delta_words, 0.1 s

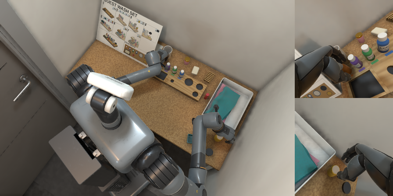R 411 1302 291, -1 100 0, 93 0 -37, 42, tips 17 18 124, 26 76 125, 6 76 124, -15 76 121. L 95 1344 757, 0 100 0, -50 0 -87, 43, tips 17 -17 124, 26 -77 125, 6 -77 125, -15 -77 121. Base. Camera 1408, 0 93 36, 100 0 0

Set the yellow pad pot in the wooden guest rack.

R right 0 open 6t500495500i500504500m500505501r500505500 L up 5 open 6t500505500i500495500m500496500r500495500
